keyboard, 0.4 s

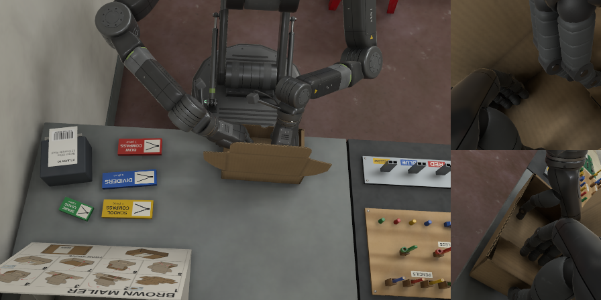R 49 1116 524, 5 100 0, 100 -5 -7, 44, tips 15 17 125, 21 75 126, 4 77 126, -12 76 122, -28 78 109. L 171 1153 497, 0 100 -1, 14 1 99, 70, tips 15 -4 124, 21 -89 125, 4 -88 125, -12 -90 122, -27 -91 108. Base. Camera 1920, 3 91 41, 100 -3 0

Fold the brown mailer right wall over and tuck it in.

R> d2 f6 j6 x3 middle -1 -1 0 L> x2
